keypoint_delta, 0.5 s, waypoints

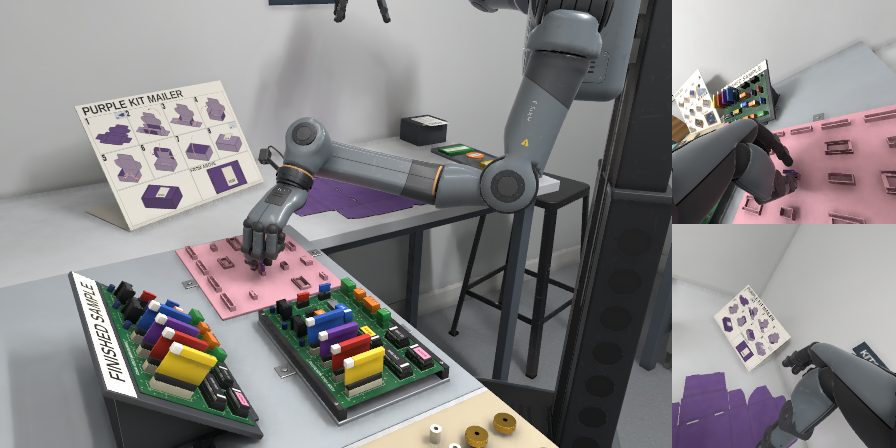R 64 103 1462, 0 100 0, -96 0 28, 96, tips 17 -13 122, 29 106 123, 6 107 125, -18 107 121. L -126 459 877, -9 100 -4, 45 8 89, 4, tips 17 -32 124, 25 -61 125, 6 -44 75, -13 -41 66. Base. Camera 1342, 0 41 91, 100 0 0

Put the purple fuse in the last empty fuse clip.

R499500500 L500504500498500496502500504t500497500i500502501m500500499r500500500 B500500500
